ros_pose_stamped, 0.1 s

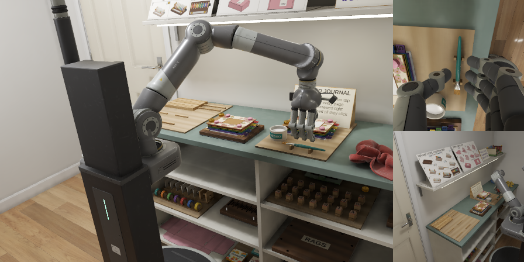R 443 -466 908, 1 0 -100, -100 1 -1, 27, tips 0 -26 175, 30 24 178, 0 24 178, -30 24 178. Base. Camera -722 -909 1435, 71 60 -37, 61 -79 -11
pose: {position: {x: 0.4429, y: -0.4661, z: 0.9077}, orientation: {x: -0.702, y: 0.712, z: -0.003, w: 0.002}}
gripper: {position: 0.0265}
thumb: {thumb_x: 0.0000, thumb_y: -0.0262, thumb_z: 0.1755}
index: {index_x: 0.0303, index_y: 0.0241, index_z: 0.1780}
middle: {middle_x: 0.0000, middle_y: 0.0236, middle_z: 0.1778}
ring: {ring_x: -0.0303, ring_y: 0.0241, ring_z: 0.1781}
base: {forward: 0.0000, left: 0.0000, turn_left: 0.000}

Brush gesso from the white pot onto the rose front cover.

pose: {position: {x: 0.4419, y: -0.4654, z: 0.8864}, orientation: {x: -0.702, y: 0.712, z: -0.002, w: 0.001}}
gripper: {position: 0.0268}
thumb: {thumb_x: 0.0000, thumb_y: -0.0267, thumb_z: 0.1751}
index: {index_x: 0.0303, index_y: 0.0236, index_z: 0.1782}
middle: {middle_x: 0.0000, middle_y: 0.0239, middle_z: 0.1779}
ring: {ring_x: -0.0303, ring_y: 0.0236, ring_z: 0.1783}
